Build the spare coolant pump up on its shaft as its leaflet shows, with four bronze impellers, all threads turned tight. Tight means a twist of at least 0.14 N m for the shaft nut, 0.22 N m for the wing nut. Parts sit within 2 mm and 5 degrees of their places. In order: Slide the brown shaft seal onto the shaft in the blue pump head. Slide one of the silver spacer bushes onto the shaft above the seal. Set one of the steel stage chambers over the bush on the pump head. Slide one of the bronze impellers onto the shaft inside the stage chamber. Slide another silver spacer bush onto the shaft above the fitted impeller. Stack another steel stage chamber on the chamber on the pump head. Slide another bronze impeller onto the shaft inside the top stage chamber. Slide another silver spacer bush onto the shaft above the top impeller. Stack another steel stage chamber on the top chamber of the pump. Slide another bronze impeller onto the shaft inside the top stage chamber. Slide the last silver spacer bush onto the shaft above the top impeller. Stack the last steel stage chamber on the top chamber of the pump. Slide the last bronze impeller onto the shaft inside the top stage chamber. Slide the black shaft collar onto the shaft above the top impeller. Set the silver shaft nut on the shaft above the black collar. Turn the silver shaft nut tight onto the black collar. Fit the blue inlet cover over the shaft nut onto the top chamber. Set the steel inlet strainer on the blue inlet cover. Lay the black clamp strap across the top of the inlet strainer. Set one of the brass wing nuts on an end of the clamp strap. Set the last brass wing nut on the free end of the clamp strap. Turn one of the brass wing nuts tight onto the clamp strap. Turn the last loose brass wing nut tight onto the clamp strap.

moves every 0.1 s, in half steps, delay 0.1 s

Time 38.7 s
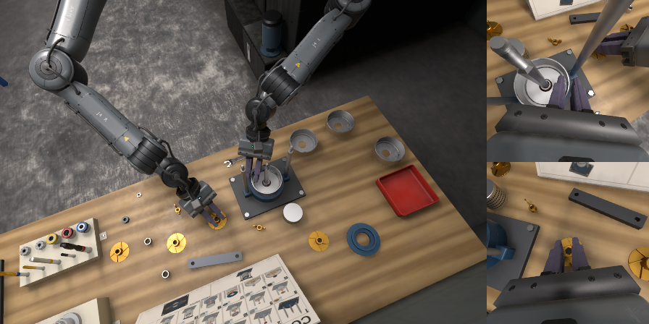C565 R468701291546577456431500428019e382614363 L494687319484577438403500524016e562617411

R503474500 L500482500
R507450499500502500500 L501468502
R516428500500504500500 L501460504
R524414500500506500500 L506466513
R533406501500508500500 L511480525
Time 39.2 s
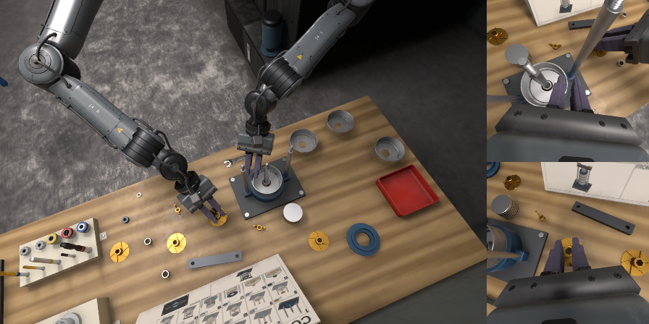C565 R470688291545577454429500429019e380610362 L494680320484576438403500524016e563614411

R541406505500510500500 L522496541500498500500
R545408506500512500500 L535508554500496500500
R549412505500514500500 L548516562500496500500
R556418507500514500500 L553520562500496500500
R565428515500516500500e563468478 L558522561500496500500
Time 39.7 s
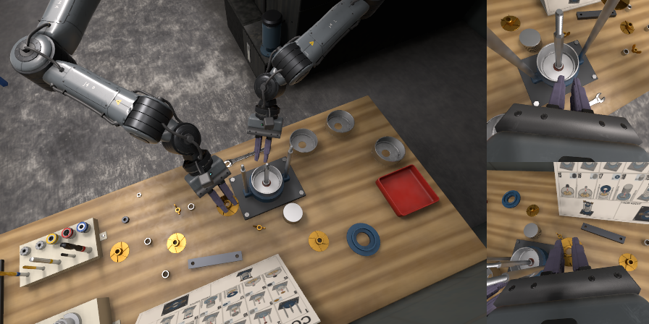C565 R482663292540576449422500438019e385601358 L503681333486576437402500522016e574615418

R573438524500520500500e576468478 L559524563500496500500
R577454537500522500500 L559522560500496500500
R574470550500522500500 L556522560
R560484561500522500500 L552522558500496500500
R542496567501520502500 L547520549
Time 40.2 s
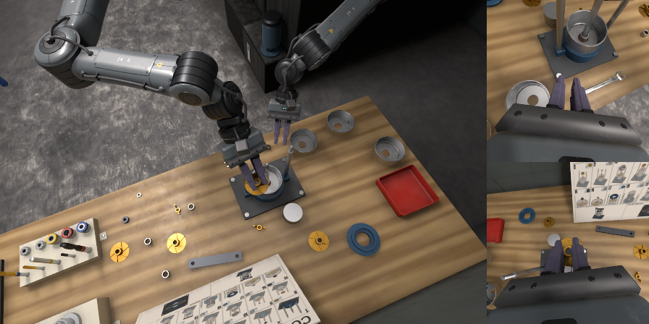C565 R502650302530576443411500454019e405594353 L519687350488576437402500518016e590616435

R524502559500514500500 L537516540500498500500
R512504545500510500500e528492499 L529512531
R505510530501508502500e523486499 L517508520500498500500
R502510514e512486498 L512504511
R501508504e504486499 L507502505
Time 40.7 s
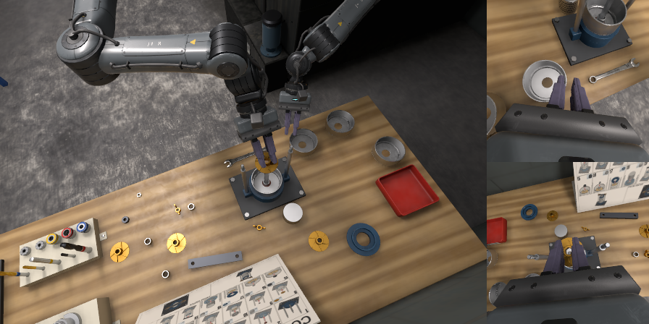C565 R506651315523577440407499464019e417592353 L528690360490576436401500516016e597615447

Re502486499
R500502500
hold
hold
hold
R500512500 L498506491
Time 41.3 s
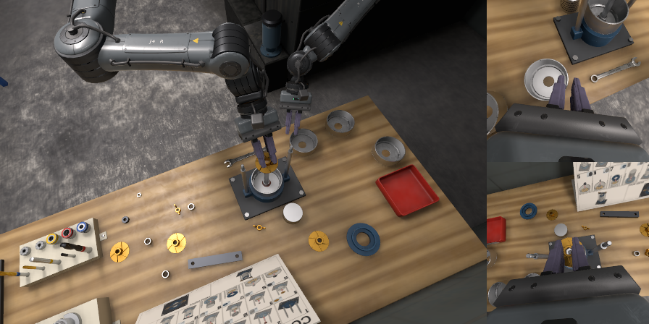C565 R506652316523577440407500464019e418591353 L528690360490576436401500516016e597615447

R500526500 L494512484
R500536500499500498500 L494526484
R500540500 L498536488
R501538502 L499532493
R500532500 L500522497
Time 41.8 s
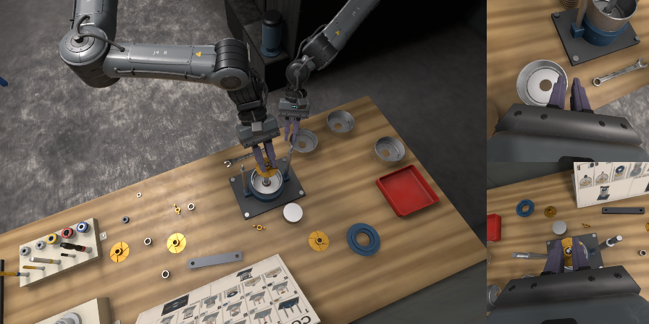C565 R507661316523576440407500464019e417596354 L527697356490576436401500516016e594619444

R500546500
R500564500
R500574500 L500500500
R500574500
R498564501
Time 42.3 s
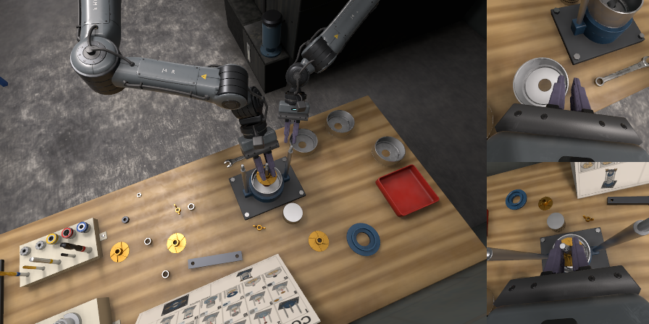C565 R507676316523576440407500464019e417602355 L527699356490576436401500516016e594619445

R500548500
R500530500
R500516500
R500506500
R500502500
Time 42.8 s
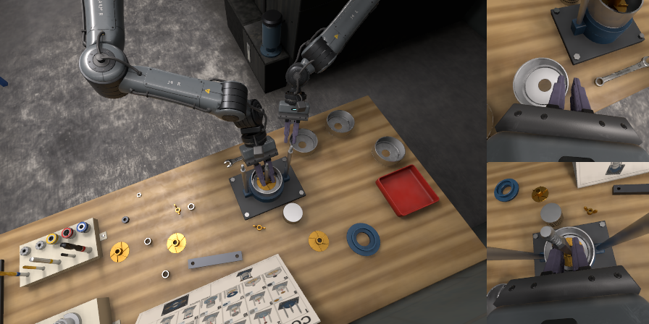C565 R507686316523576440407500464019e418607356 L527699356490576436401500516016e594619445

hold
hold
R500500500500500500514 L500500500501500502484
hold
hold
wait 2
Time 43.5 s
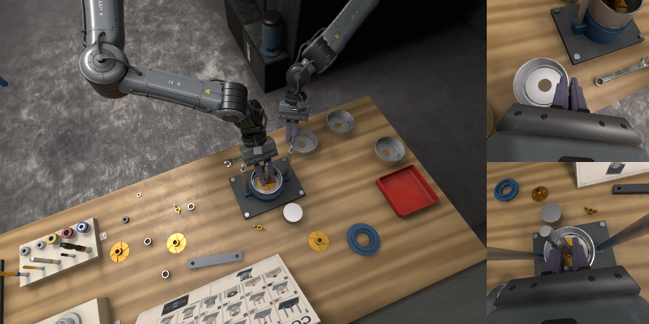C565 R507686316523576440407500464019e418607356 L527699356489577437401500516006e594619445

hold
R498496504 L500496500
R496486511 L500488500
R490474522 L500470497
R483464536e483484496 L500450494
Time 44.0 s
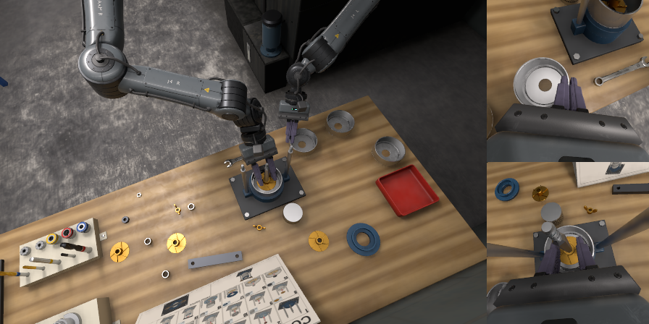C565 R506685317523576440407500464033e417607356 L527698356489577437401499516005e594619445

R474470546500498500500 L501432489499502498500
R463488550500496500500 L504420480500504497500
R450506537501494502500 L505416475499506498500
R440514509501494502500 L504412473499506498500e503454479
R428518483500496500500 L504412473e503450476
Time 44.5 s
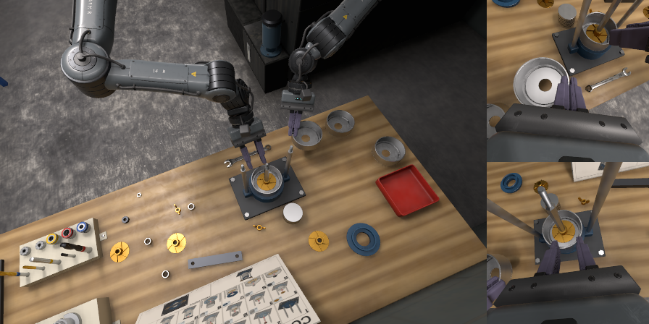C565 R496680328525577441408500461033e404605355 L528678352487577437402499519005e597608441

R416522466500496500500 L502412472500504500500
R411522458500496500500 L504418473500506500500
R411522455500494500500 L503424476499506498500
R411522455 L504436480
R411524455500496500500 L503448485499502498500
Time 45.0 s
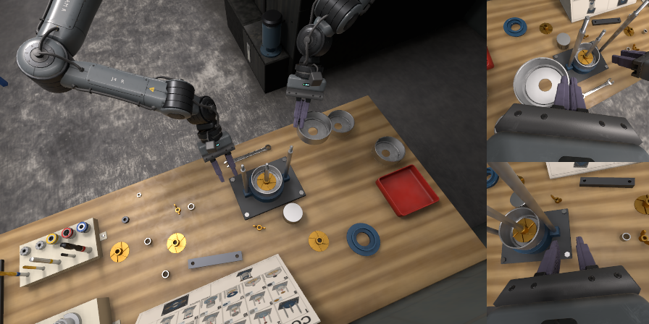C565 R472686318527577442410500457033e379602361 L529655345485577438403499523005e597597437

R413524456500494500500e435488529 L501462489
R414522458e442488528 L501474492
R425518461499496498500e455492525 L500486494500502500500
R440516470500496500500
R456510480 L503498500499500498500
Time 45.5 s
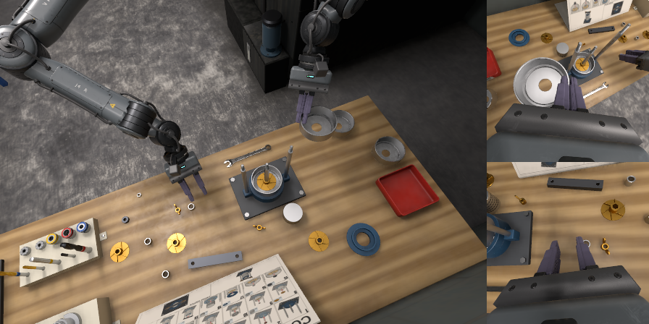C565 R451692307530576443411500454033e366600366 L529648343484577438403499524005e596595435

R473506487
R485504492
hold
hold
hold
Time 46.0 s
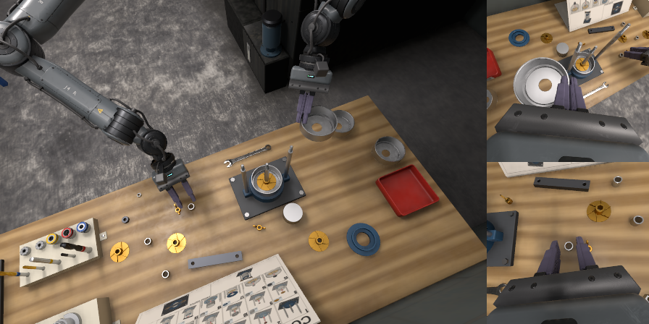C565 R444694304530577443412500453033e363599369 L529648343484577438403500524005e596595435

R505506493
R508516488500498500500
R510530487
R508538488
R505534493
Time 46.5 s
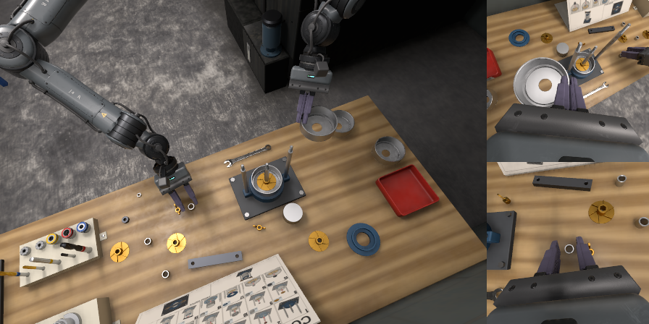C565 R446698302531577444412500452033e367603367 L529648343484577438403500524005e596595435

R500520497
R499510498
hold
hold
hold
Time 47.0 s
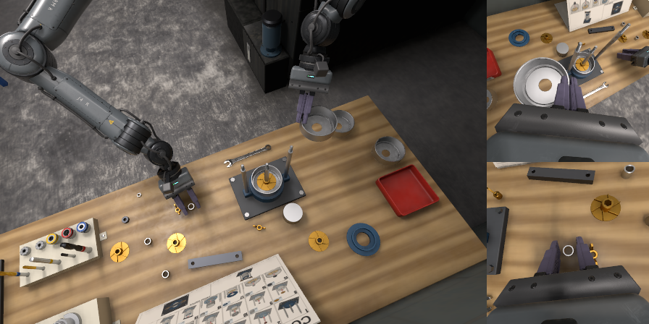C565 R446703301531577444412500452033e368604366 L529648343484577438403500524005e596595435

R500500500500500500467
hold
hold
hold
hold
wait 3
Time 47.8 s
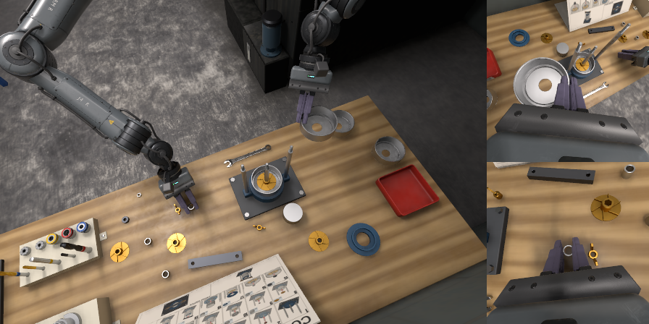C565 R446703301531577444412500452020e368604366 L529648343484577438403500524005e596595435

R500492500
R500480500
R508466503
R522454510
R541444520500496500500
R561442532502494499500e512474487
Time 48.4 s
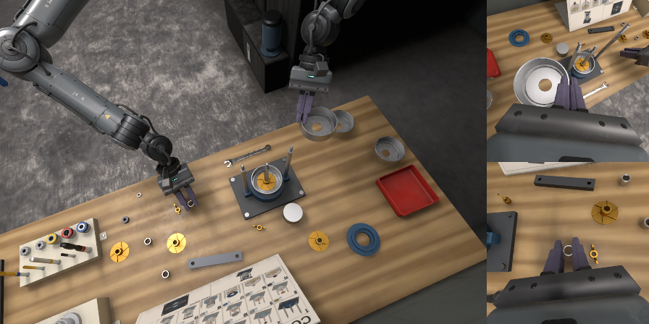C565 R449694303531577444412500452020e367600366 L529648343484577438403499524005e596595435

R575440539500494500500
R580440542500494500500
R579440543500494500500
R578438542500494500500
R579438537500494500500
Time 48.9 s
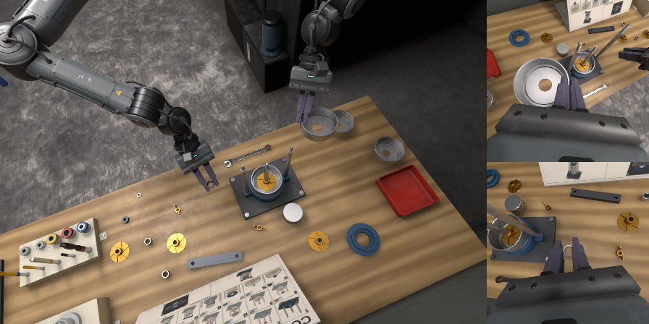C565 R470677314534576446415500447020e376595361 L529648343484577438403500524005e596595435

R581438533500492500500e559476473
R582438528500492500500e567466474
R583436521500494500500e574466476
R582440506501494502500
R579448491501494502500
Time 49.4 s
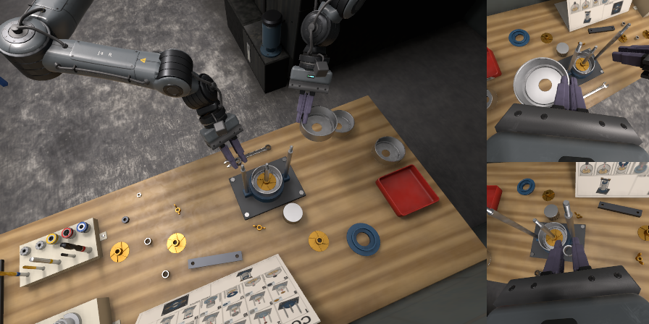C565 R492660322538576448419500441020e394587354 L529648343484577438403500524005e596594435

R567460477500494500500
R552476474
R534492479499498498500
R520500486
R509504492
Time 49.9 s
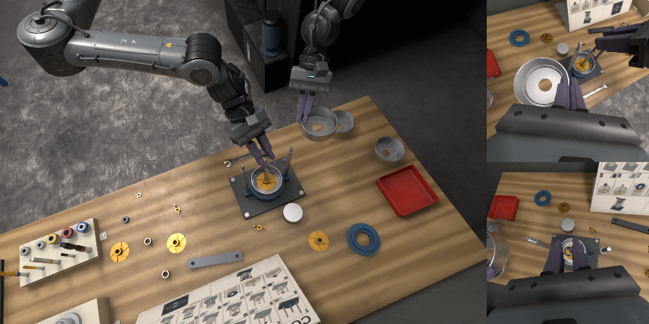C565 R507653317540577449421500438020e406585353 L529648343484577438403500524005e596595435

R502506496
hold
R500502500
hold
hold
hold
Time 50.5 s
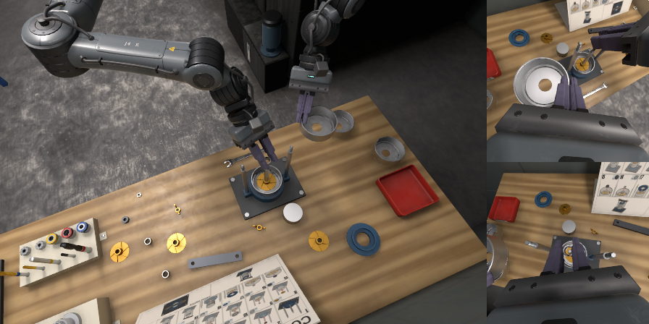C565 R507654316540576449421500438020e406586353 L529648343484577438403500524005e596595435

R500512500
R500524500
R500534500
R502538499
R500534497500498500500
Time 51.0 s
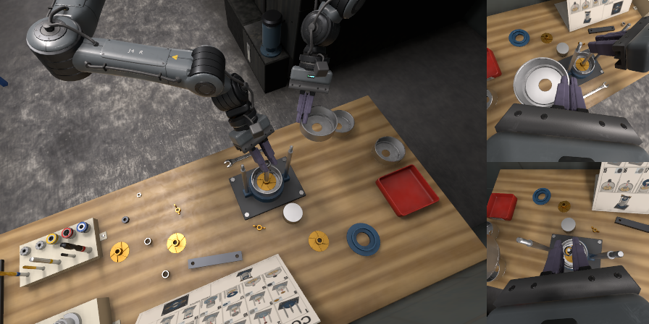C565 R507661316540576449421500438020e406589353 L529648343484577438403500524005e596595435

R499530498
R500538500
R500552500
R500564500
R500568500
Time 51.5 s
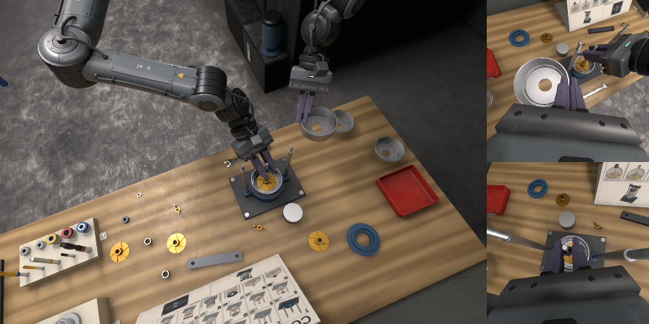C565 R507671316540577450422500438020e406594353 L529648343484577438403500524005e596595435

R500556500
R500540500
R499524498e508504501
R502514499e507498499
Re503502500
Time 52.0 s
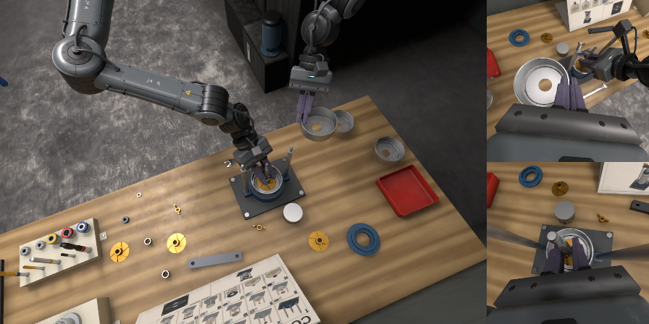C565 R507684316540576450422500438020e409600354 L529648343484577438403500524005e596595435

hold
hold
R500500500500500500513
hold
hold
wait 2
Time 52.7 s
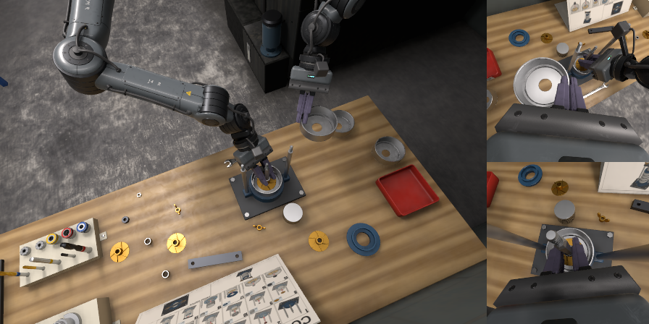C565 R507684316540576450422500437033e408601354 L529648343484577438403500524005e596595435

hold
R500498500 L499496498
R494490505 L493496498
R488478513 L484494500
R477468525500502500500 L467492499499498498500
R465466536 L451488498
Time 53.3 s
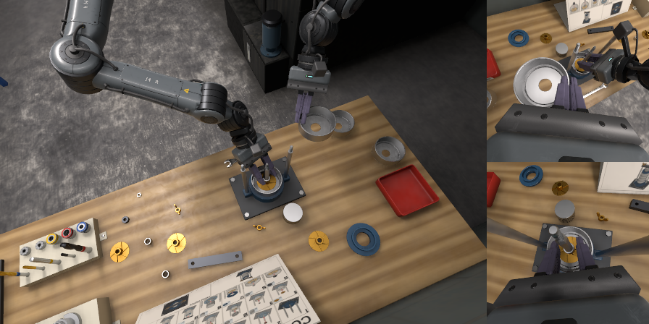C565 R506682318540576450422500437033e407600354 L528648343484577438403500524005e595595434

R447482537501504502500 L435488498499498498500
R435500529500508500500 L424486494499496498500
R428514501500510500500 L420488489
R424520473500514500500 L421490481e442484442
R423522447500516500500 L427496467
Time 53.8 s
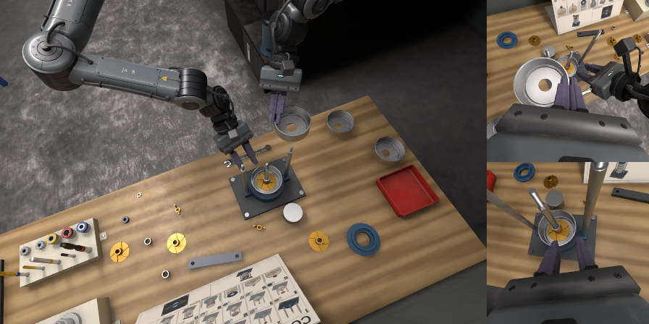C565 R489679324537577447418500443033e390598356 L507645341486576437402500522005e581592417

R420522434500518500500e452494512 L433500455500502500500
R418520428500518500500 L448506445
R418520428500518500500 L465508438499504498500
R419520430500518500500 L488510442
R419520430500518500500 L502508451
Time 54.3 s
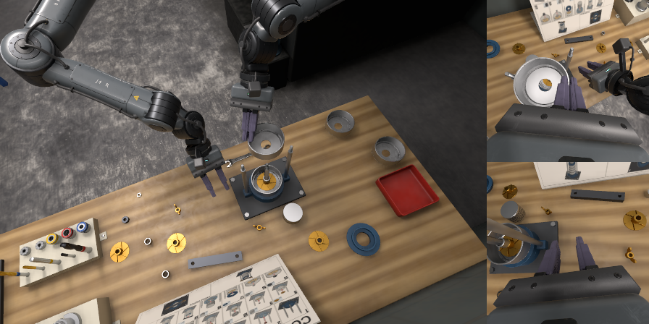C565 R469685307528577442410500457033e380598359 L493646328485577438403500524005e568592409

R421520428500518500500 L509506464
R421520428500518500500 L509506474
R423520432500518500500 L508506485
R426518435500516500500e498502501 L505506493500500500500
R439514444500514500500 L502504499
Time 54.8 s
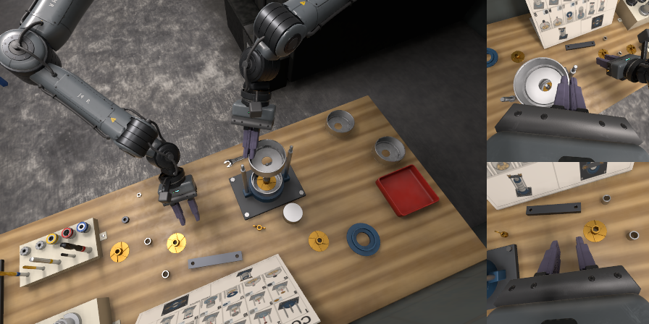C565 R445691286517577438403500474033e375600362 L494649319485576437403500524005e565593407

R454510455500510500500 L500502500
R467510470498508501500
R480506483
R491502492500502500500
L502498499
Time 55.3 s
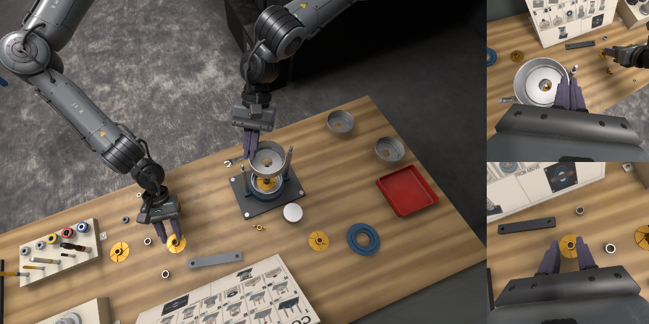C565 R435694276512577437402500481033e376601362 L494650319484577438403500524005e565593407

hold
hold
R500504494500504500500 L500510500
R502512487500506500500 L500526500
R505524485500508500500 L500548500
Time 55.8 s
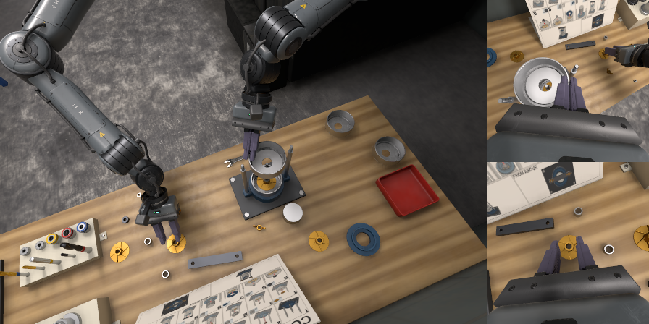C565 R435694275511577437401500484033e377602361 L494651319484577438403500524005e565595407

R504530486499508498500 L503564500
R501526492 L503574500
R499518496 L500576500
R500508497 L498568501
L500556500
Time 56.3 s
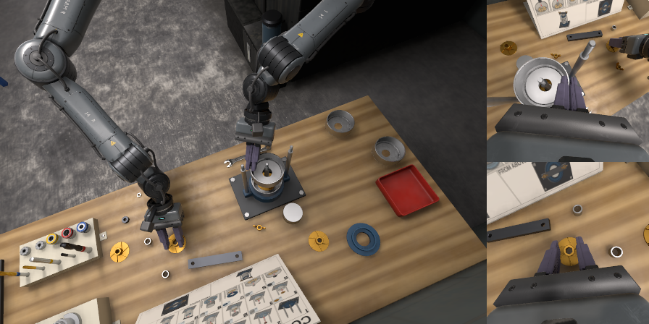C565 R435700273508577436401501488033e382606360 L494669319484577438403500524005e564603408

L503540500
L502524499
L500514500
L500508500
hold
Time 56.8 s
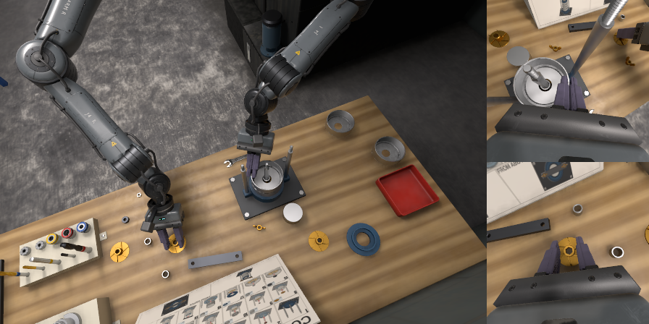C565 R435701273508577436401501488033e382606360 L494679319484577438403500524005e563608409

L500500500
hold
hold
R500500500500500500467 L502500499500500500511
hold
hold
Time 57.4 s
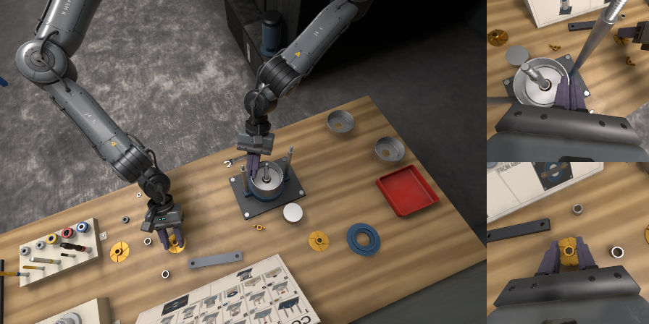C565 R435701273508577436401501488033e382606360 L494680319484577438403499524005e563609409

hold
L500500500
hold
R500492500 L498494501
R500482500 L500482500
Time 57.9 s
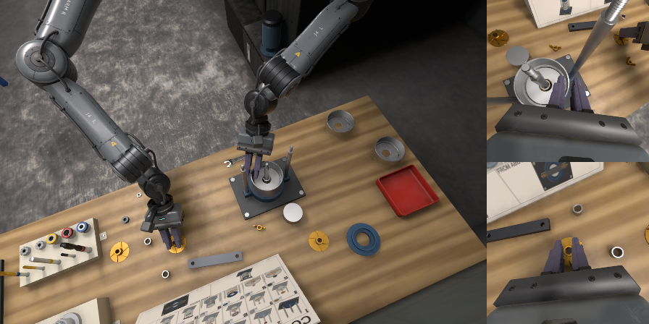C565 R435701273508577436401501488019e382606360 L494680319484577438403500524016e563609409

R508466501 L501468502
R522448505500498500500 L504458507
R542436512500496500500 L513464521
R559432520501494502500 L525482539
R573432524501492502500e518468487 L546500548
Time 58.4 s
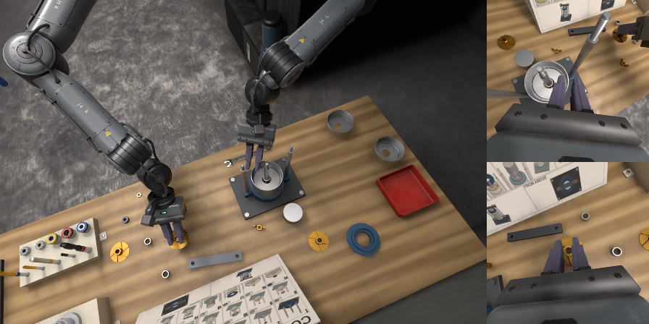C565 R444686276510577437401500485019e380599360 L497671324484576438403500524016e569605411

R579434525500492500500e527466485 L572512547
R578434523500492500500 L591518538500498500500
R578434523500492500500 L597518530
R577436526500492500500 L600520525500498500500
R580438526500492500500 L602522524500498500500
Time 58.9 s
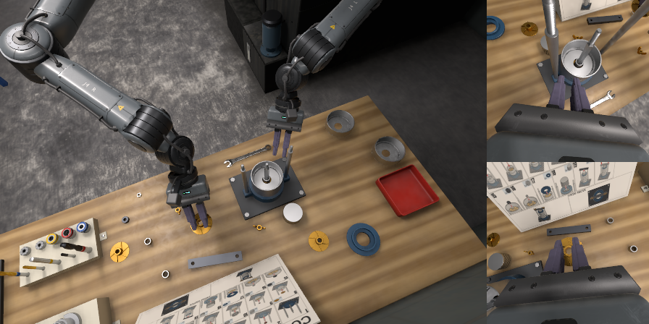C565 R465668283515577437403500477019e388592356 L521675334485576437403500523016e587605427

R582442528500492500500 L602522521500498500500
R583446529500492500500 L602520518500498500500e542492556
R584450534500492500500 L602520518500496500500e540488556
R586458539500492500500 L602518518
R586464548500494500500 L603520519500498500500
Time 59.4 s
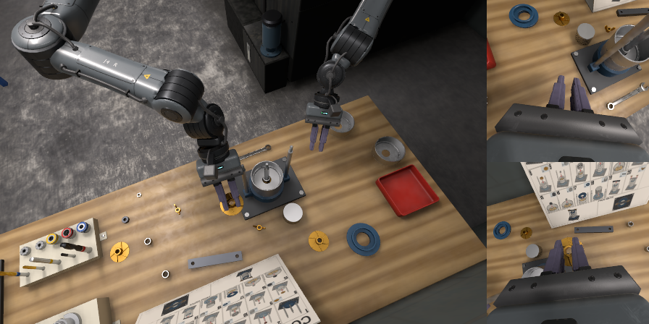C565 R486654291519576439405500470019e400587354 L546680339487576437402500520016e597604440

R581474555500494500500 L603522519500496500500
R570484561500494500500e554488499 L602520518
R556492568500496500500e547488499 L599520518500498500500
R539498567500496500500 L599520518500498500500
R521504556 L598520516500496500500
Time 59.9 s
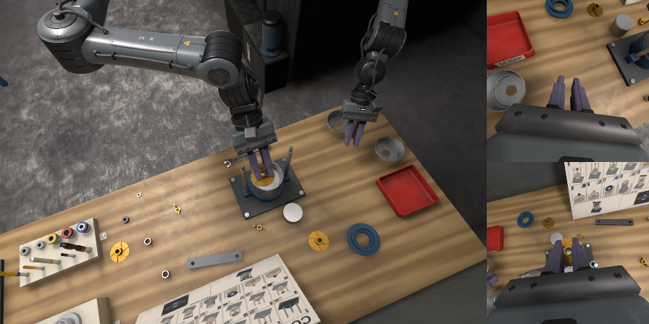C565 R505649310523576440406500465019e416584353 L578687345489576437402500518016e605603456

R508508538 L587518515
R505510522 L571514513
R503508510 L552510508
R500506503500498500500 L534506505500498500500
L515502503
